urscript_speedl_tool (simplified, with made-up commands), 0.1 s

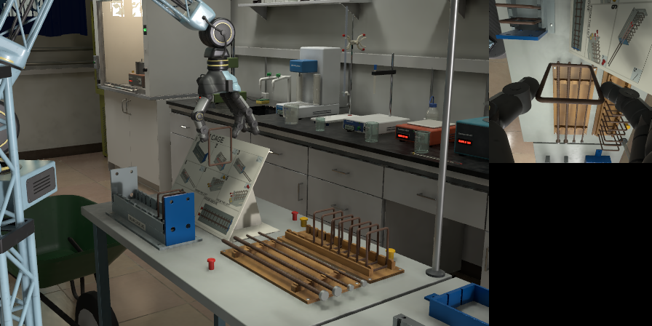R -72 305 1702, 1 100 -1, 83 -1 55, 75, tips 0 -51 176, 30 103 173, 0 48 178, -30 103 172. Base. Camera 621, 0 23 97, 100 0 0

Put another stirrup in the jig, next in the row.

speedl(in_tool([0.230, -0.170, 0.067, 0.00, 0.00, 0.00]), a=5)
rq_move(153)
set_thumb([0.000, 0.000, 0.000])
set_index([0.000, 0.000, 0.000])
set_middle([0.000, 0.000, 0.000])
set_ring([0.000, 0.000, 0.000])
set_base([0.000, 0.000, 0.00])
